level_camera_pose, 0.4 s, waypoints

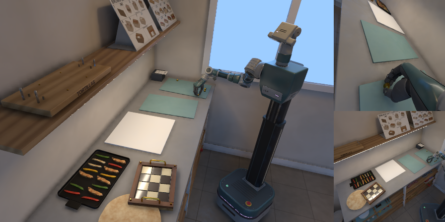R 310 985 1851, -1 100 0, -88 -1 -48, 11, tips 15 33 125, 24 59 126, 7 59 126, -10 40 63, -21 39 57. Base. Camera 1009, 2 53 84, 100 -3 0
R578746713499600500412499452011t500500500i500500500m500500500r500500500l500500500 B500500500

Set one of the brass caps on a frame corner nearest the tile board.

R573740715499600500413499452000t501509498i499496498m500495498r500500495l500501497
